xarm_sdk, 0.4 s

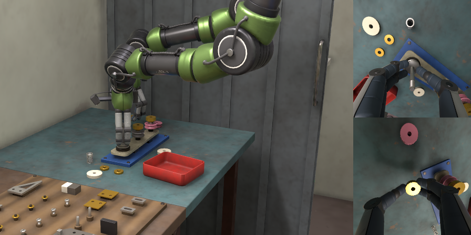R 648 -147 58, -16 5 -99, -95 28 17, 19, tips 0 -19 144, 12 17 144, -12 18 145. L 569 62 64, 0 0 -100, 52 -85 0, 15, tips 0 17 144, 12 -15 147, -12 -16 147. Base. Camera -99 1277 560, 37 -88 -30, -92 -39 2
right.set_servo_cartesian([648.4, -146.5, 58.2, 170.2, 0.0, -106.3])
right.set_gripper_position(127)
right.move_thumb(0.0, -18.6, 143.6)
right.move_index(11.5, 17.1, 144.4)
right.move_middle(-11.5, 17.7, 144.9)
left.set_servo_cartesian([568.5, 61.9, 64.5, 180.0, -0.2, 31.4])
left.set_gripper_position(102)
left.move_thumb(0.0, 16.8, 144.5)
left.move_index(11.5, -15.0, 146.6)
left.move_middle(-11.5, -15.9, 146.6)
base.move(0.0, 0.0, 0.0)

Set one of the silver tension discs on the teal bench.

right.set_servo_cartesian([648.6, -146.6, 58.2, 170.1, 0.0, -106.3])
right.set_gripper_position(23)
right.move_thumb(0.0, 8.3, 130.6)
right.move_index(11.5, -4.0, 135.3)
right.move_middle(-11.5, -6.2, 133.1)
left.set_servo_cartesian([568.7, 62.1, 121.6, 179.9, -0.2, 31.4])
left.set_gripper_position(3)
left.move_thumb(0.0, -12.2, 128.5)
left.move_index(11.5, 9.0, 134.6)
left.move_middle(-11.5, 9.1, 135.5)
base.move(0.1, 0.0, 0.0)
